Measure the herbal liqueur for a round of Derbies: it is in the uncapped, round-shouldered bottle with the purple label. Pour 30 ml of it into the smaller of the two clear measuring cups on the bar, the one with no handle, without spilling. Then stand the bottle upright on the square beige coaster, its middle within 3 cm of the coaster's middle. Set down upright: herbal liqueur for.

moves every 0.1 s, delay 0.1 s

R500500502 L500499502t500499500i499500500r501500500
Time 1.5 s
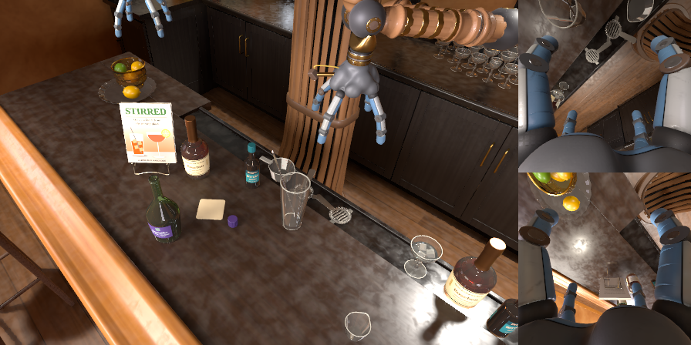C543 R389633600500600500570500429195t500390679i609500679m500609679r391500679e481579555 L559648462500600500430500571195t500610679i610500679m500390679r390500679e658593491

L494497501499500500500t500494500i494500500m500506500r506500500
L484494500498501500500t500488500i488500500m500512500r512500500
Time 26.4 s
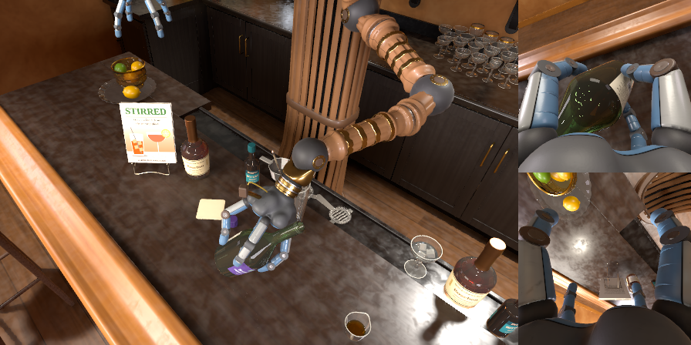C543 R389633600500600500570500429195t500390679i609500679m500609679r391500679e481579555 L487685380447572456417466544089t500553678i554499678m497444678r445500678e614626467

L474491541495507483500e467475492
Re501501499 L476493542495507483500e464474493
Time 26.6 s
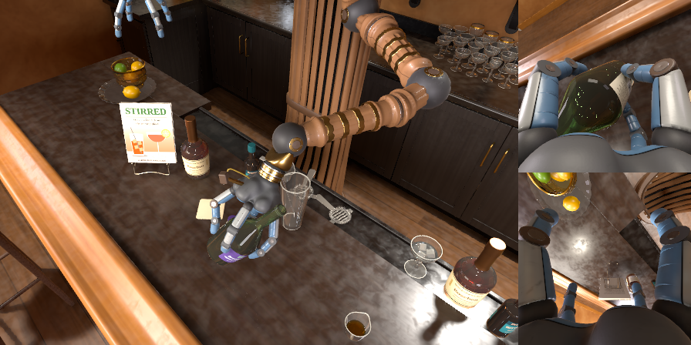C543 R389633600500600500570500429195t500390679i609500679m500609679r391500679e481579555 L481684388455577456415478548089t500553678i554499678m497444678r445500678e608620465

L477494544496507483500t500467487i455501480e462475494
L479496546496506483500e459479496
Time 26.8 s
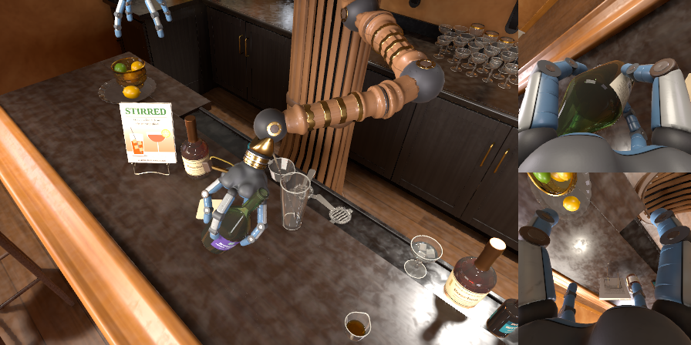C543 R389633600500600500570500429195t500390679i609500679m500609679r391500679e481579555 L476683397462581454416491554089t500553678i554499678m497444678r445500678e601614463

L479497547495506483500e456478498
L481500550495506483500e455480500
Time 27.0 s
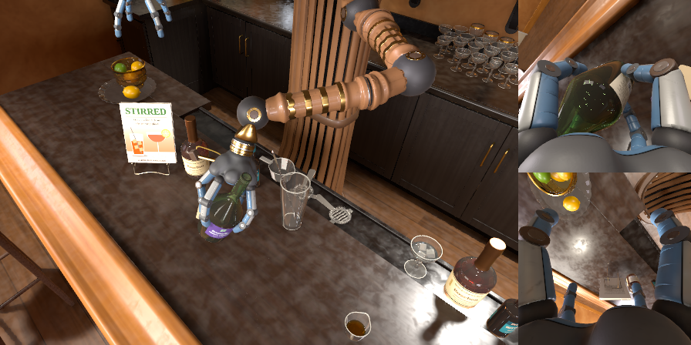C543 R389633600500600500570500429195t500390679i609500679m500609679r391500679e481579555 L471683407470583453418503558089t500553678i554499678m497444678r445500678e594609462

L482500552496506483500e453484502
L483504553496506484500e451489504
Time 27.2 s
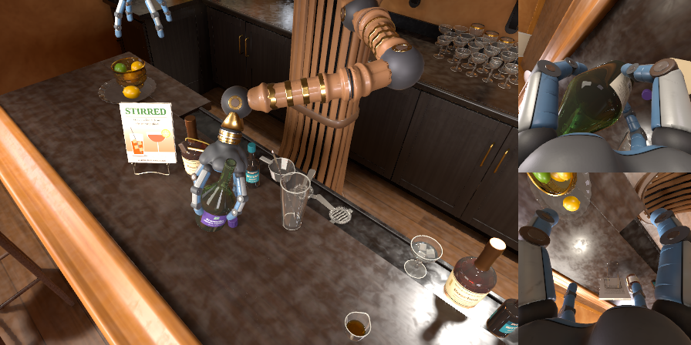C543 R389633600500600500570500429195t500390679i609500679m500609679r391500679e481579555 L467684417479585451422516561089t500553678i554499678m497444678r445500678e585604462

L485508552496505485500e454496505
L488512550497504488500e456502506
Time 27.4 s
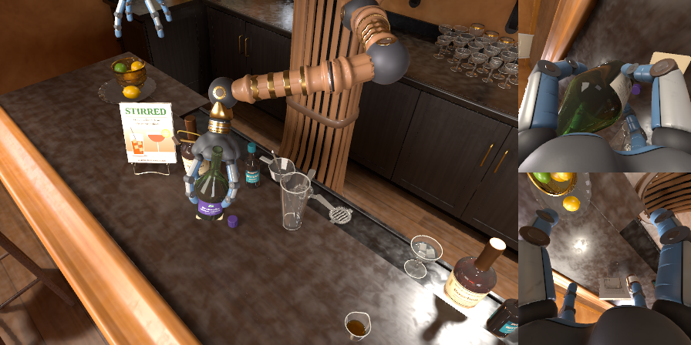C543 R389633600500600500570500429195t500390679i609500679m500609679r391500679e481579555 L463685428487585449428527564089t500553678i554499678m497445678r445500678e575601463

L490517547498503490500e460504507
L493521538499502494500e471512505
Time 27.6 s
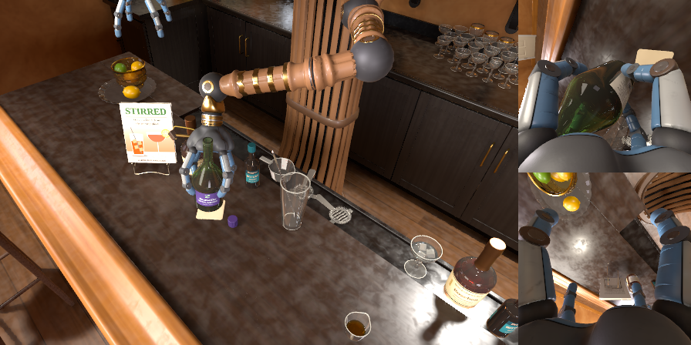C543 R389633600500600500570500429195t500390679i609500679m500609679r391500679e481579555 L461688438493585447433535565089t500553678i554499678m497445678r445500678e566601464

L496522527e482515503
L499520515e488515502
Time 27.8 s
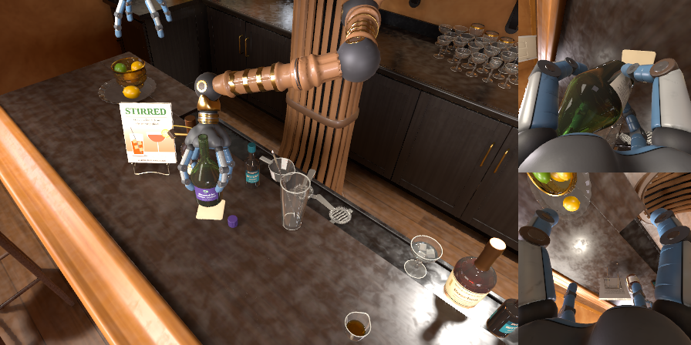C543 R389633600500600500570500429195t500390679i609500679m500609679r391500679e481579555 L459694447496584446436540566089t500553678i554499678m497445678r445500678e560603465

L500515508e493514501
L500505504e495507501
